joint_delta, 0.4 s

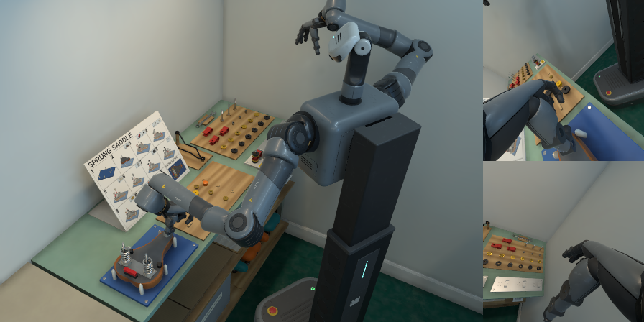R joints 61 87 -32 123 80 -85 53, 550 -254 501, 0 0 -100, 100 0 0, 96, tips 17 -13 122, 29 106 123, 6 107 125, -18 107 121. L joints -34 49 27 105 94 -87 -89, 268 495 92, -1 0 -100, -30 95 1, 29, tips 17 -15 108, 27 -77 109, 6 -44 75, -13 -40 66. Torso joints 759. Base. Camera -789 953 1287, 65 -44 -62, -54 -84 3

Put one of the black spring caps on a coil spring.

R500500500500500501500500 L555486367569435538540501t500500500i500500500m500500500r500500500 B500500500
